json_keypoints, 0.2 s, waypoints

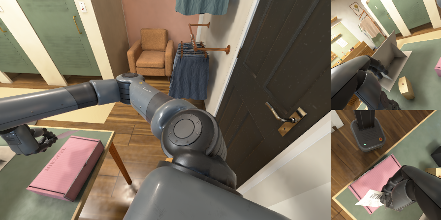R 580 -163 225, 33 -59 -74, -36 64 -68, 0, tips 17 41 123, 24 50 124, 6 50 123, -13 48 121. L 551 182 284, 20 -4 -98, -96 20 -21, 67, tips 17 -5 123, 27 -89 125, 6 -88 124, -16 -89 121. Base. Head -66 43. Camera 84 -76 629, 29 -67 -68, -92 -40 0
{"right": {"points": [540.3, -92.1, 313.8, 583.7, -169.2, 232.2, 576.4, -156.4, 218.7], "thumb": [16.7, 40.9, 122.8], "index": [23.8, 50.3, 124.3], "middle": [5.6, 49.5, 123.0], "ring": [-12.6, 47.8, 121.0]}, "left": {"points": [526.2, 186.7, 401.0, 508.6, 190.9, 274.6, 592.5, 173.8, 292.7], "thumb": [17.1, -4.5, 123.3], "index": [27.4, -88.6, 124.9], "middle": [5.6, -88.5, 124.1], "ring": [-16.3, -88.8, 121.3]}, "base": [0.0, 0.0, 0.000], "head": [-1.156, 0.751]}

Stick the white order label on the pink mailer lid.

{"right": {"points": [540.1, -91.7, 314.0, 583.5, -168.9, 232.4, 576.3, -156.1, 218.8], "thumb": [19.7, 56.0, 116.8], "index": [22.8, 40.3, 120.1], "middle": [5.6, 43.2, 119.3], "ring": [-12.4, 48.4, 120.8]}, "left": {"points": [525.9, 187.5, 400.9, 508.5, 191.6, 274.5, 592.2, 174.5, 292.6], "thumb": [17.1, -3.9, 123.1], "index": [27.1, -88.2, 124.8], "middle": [5.6, -88.3, 124.2], "ring": [-16.1, -88.6, 121.3]}, "base": [0.0, 0.0, -0.057]}
